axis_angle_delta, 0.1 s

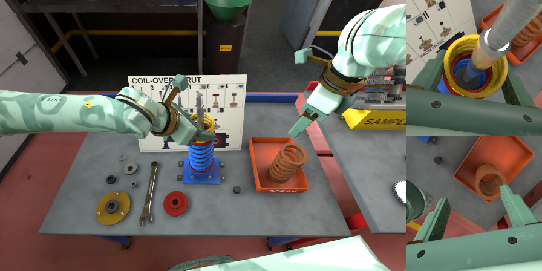R 394 -303 308, 9 7 -99, 64 -77 0, 70. L 456 -62 267, 34 -62 -70, -88 -47 -1, 70. Base. Head -10 53. Camera 149 -13 641, 59 -11 -80, -17 -98 0

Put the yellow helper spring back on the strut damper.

right position: 0.0 0.0 0.0
left position: -0.1 0.0 0.0; gripper: 9.7
base: 0.0 0.0 0.0
head: 0.1 0.1
